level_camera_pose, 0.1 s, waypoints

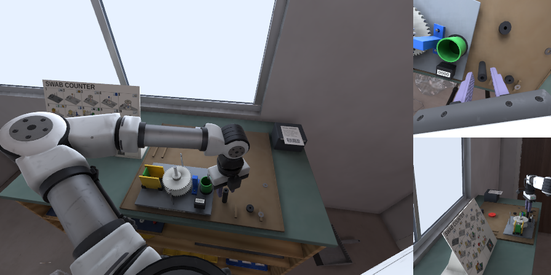R 62 519 299, 0 100 0, 92 0 38, 34. Base. Head -20 43. Camera 595, 0 69 73, 100 0 0
R515630325500600500592500538034 B500500500 E500500

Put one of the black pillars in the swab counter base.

R515632325501600500592500539000 E499500
